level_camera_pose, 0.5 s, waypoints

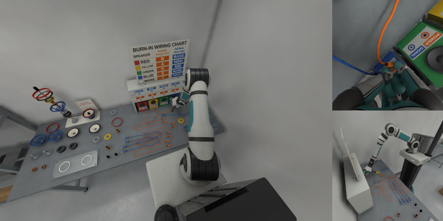R 73 871 756, -29 79 54, -7 -58 81, 36, tips 0 35 66, -12 14 89, 16 15 145, -18 12 142, 17 4 82. Base. Camera 919, 0 80 61, 100 0 0
R518718439471579554493442581036t500500500i500500500m500500500r500500500l500500500 B500500500

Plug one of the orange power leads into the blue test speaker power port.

R520719434470572563487432572033t500496529i518484435m498501501r504501503l479500438
